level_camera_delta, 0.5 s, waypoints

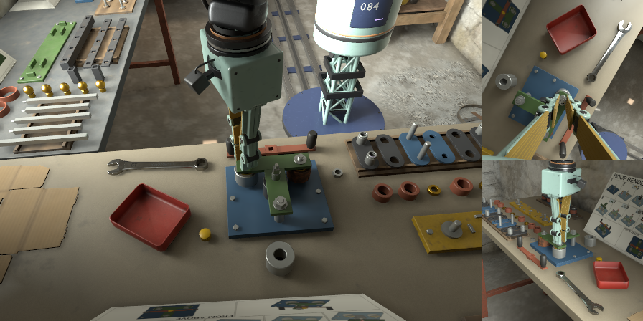R -14 468 419, 0 100 0, -41 0 91, 18. Camera 562, -4 76 65, 100 5 0

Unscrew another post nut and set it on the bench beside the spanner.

R500500500500406500482
